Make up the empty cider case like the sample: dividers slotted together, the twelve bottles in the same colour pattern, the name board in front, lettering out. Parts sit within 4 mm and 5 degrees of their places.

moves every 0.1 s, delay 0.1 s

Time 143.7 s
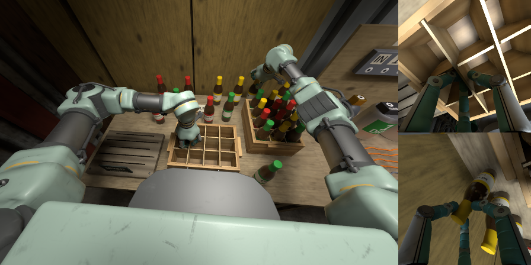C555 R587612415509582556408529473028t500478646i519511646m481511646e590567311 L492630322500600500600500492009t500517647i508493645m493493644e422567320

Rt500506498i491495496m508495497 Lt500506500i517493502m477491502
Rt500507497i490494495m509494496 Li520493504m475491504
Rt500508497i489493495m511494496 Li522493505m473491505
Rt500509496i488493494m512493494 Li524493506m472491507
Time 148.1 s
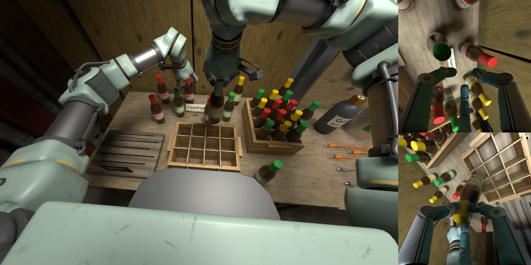C555 R520567338506594534407517467020t500481645i513508644m482511646e585520311 L488602396510591541459467585035t500525647i522487647m478488647e430557324

R500527497 L498498528503478489500e519503503
R500514497500500500500 L498498526503479489500e519501503
L498498524503480489500e518498503
L499498521503483491500e519499503
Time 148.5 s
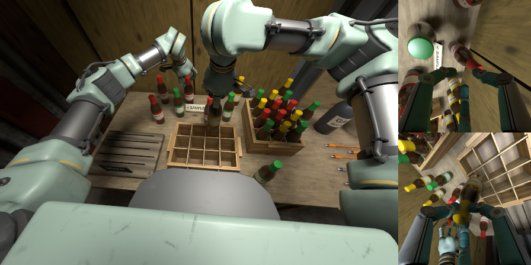C555 R519576337505594533407517467020t500481645i513508644m482511646e585529313 L487602405510589545436471571035t500525647i522487647m478488647e435557325

Rt499528482i478488485m532474470 L499498516502487493500e517501502
Rt499528482
Rt499528482i478488486
Rt499528482
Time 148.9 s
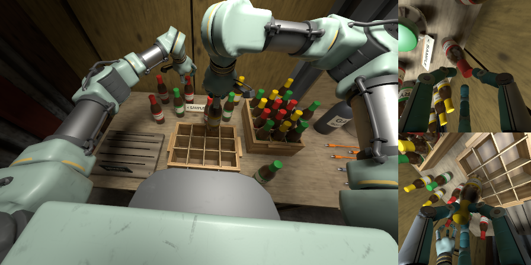C555 R519577337505594533407517467020t500481645i513508644m482511646e585530313 L487602411510587548425475561035t500525647i522487647m478488647e438557325

Rt499528482
Rt499528482i479488486m532473470
Rt499528482i479488487
Rt499528482
Rt498528482i479489487
R500498499t498528482
